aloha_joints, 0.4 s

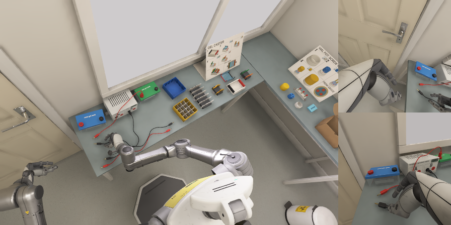R joints 36 -1 -67 83 -18 -76 127, 602 194 836, 34 54 -77, 85 -52 0, 10, tips 15 32 134, 16 69 135, 7 47 80, -11 43 72. L joints 9 62 10 110 79 -81 64, 567 463 1022, -2 -72 -70, -83 -37 41, 10, tips 15 -32 134, 16 -69 135, 7 -46 79, -11 -43 71. Torso joints 755. Base. Camera 238 218 2029, 25 -37 -89, -54 -82 18
[0.166, 1.078, 0.177, 1.918, 1.379, -1.421, 1.124, 0.10, 0.015, -0.032, 0.134, 0.016, -0.069, 0.135, 0.007, -0.046, 0.079, -0.011, -0.043, 0.071, 0.623, -0.021, -1.161, 1.442, -0.307, -1.323, 2.210, 0.09, 0.015, 0.032, 0.134, 0.016, 0.069, 0.135, 0.007, 0.047, 0.080, -0.011, 0.043, 0.072, 0.755, 0.000, 0.000, 0.000]

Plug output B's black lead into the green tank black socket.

[0.165, 1.078, 0.176, 1.918, 1.379, -1.421, 1.125, 0.09, 0.016, -0.032, 0.134, 0.016, -0.068, 0.135, 0.007, -0.047, 0.079, -0.011, -0.043, 0.071, 0.622, -0.022, -1.160, 1.431, -0.306, -1.316, 2.215, 0.09, 0.015, 0.032, 0.134, 0.016, 0.069, 0.135, 0.007, 0.047, 0.081, -0.011, 0.043, 0.072, 0.755, 0.000, 0.000, 0.000]
